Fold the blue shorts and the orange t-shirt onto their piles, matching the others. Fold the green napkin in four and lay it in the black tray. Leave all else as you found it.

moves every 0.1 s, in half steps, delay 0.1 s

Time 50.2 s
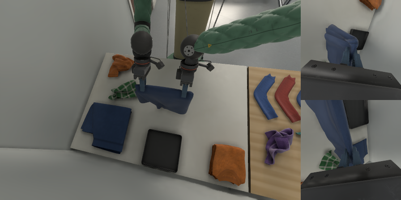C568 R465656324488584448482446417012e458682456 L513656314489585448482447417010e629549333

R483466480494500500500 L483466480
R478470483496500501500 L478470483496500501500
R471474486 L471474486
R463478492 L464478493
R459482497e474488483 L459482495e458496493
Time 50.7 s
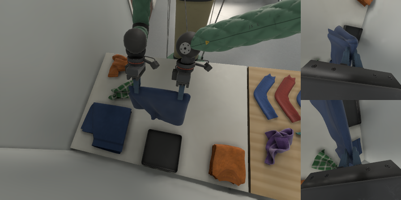C568 R460648319488582444483443420012e455679450 L507648308488582444483443420010e626545332

R456484499e471488486 L456484499e454498494
R458486499e476490488 L458488501e458502495
R462488501e480490490 L464490501
R470492501 L470490501
R476494503 L474492502
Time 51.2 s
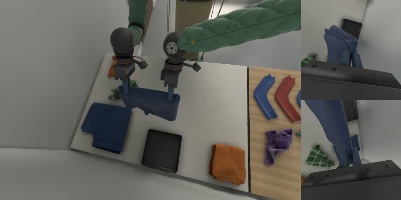C568 R449645318488582444483443420012e449677448 L497645307488582444483443420010e616544331

R480494502 L482494503
R487494502 L488496505
R495496503 L495496503
hold
hold
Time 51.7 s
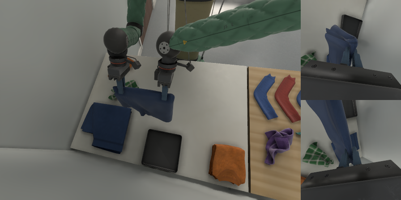C568 R444645318488582444483443420012e446676449 L491645308488582444483443420010e611544331

L503496503
hold
hold
hold
hold
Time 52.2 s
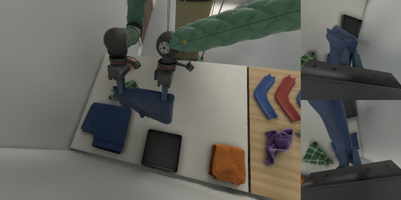C568 R444645318488582444483443420012e446676449 L491645308488582444483443420010e611544331

hold
hold
hold
hold
hold
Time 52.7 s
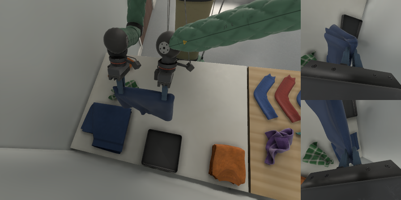C568 R444645318488582444483443420012e446676449 L491645308488582444483443420010e611544331

hold
hold
hold
hold
hold
